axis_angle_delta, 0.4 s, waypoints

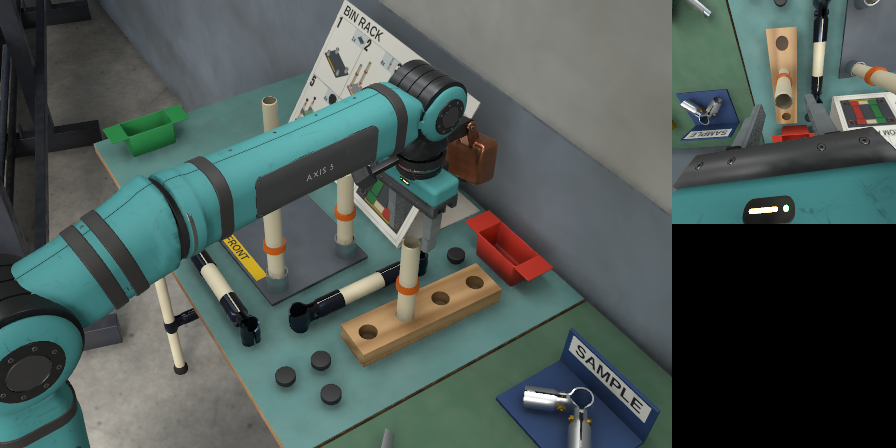R 571 -285 1022, -1 0 -100, 50 87 0, 56. Camera -215 -468 1798, 68 26 -69, 35 -94 0

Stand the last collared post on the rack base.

position: 0.0 0.0 -5.0
